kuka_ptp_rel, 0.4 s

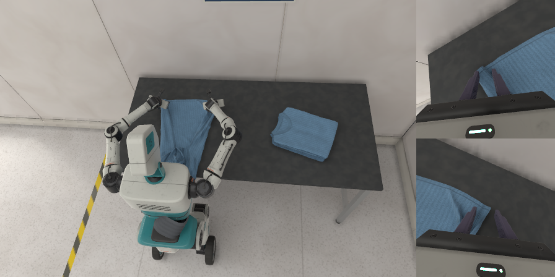R joints 105 26 -123 67 -95 44 37, 739 -217 841, 61 0 -79, 16 -98 13, 54. L joints 87 20 -88 62 -120 63 30, 742 139 843, 61 -1 -79, -26 -95 -20, 38. Torso joints 236. Base. Camera -526 -460 2553, 50 14 -86, 11 -99 -9

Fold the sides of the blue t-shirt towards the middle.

R: PTP_REL {A1 -3.18, A2 -1.50, A3 0.10, A4 -3.58, A5 -0.24, A6 -1.84, A7 -0.89}
L: PTP_REL {A1 -1.51, A2 -1.71, A3 -0.31, A4 -3.70, A5 -0.20, A6 -2.07, A7 -1.37}
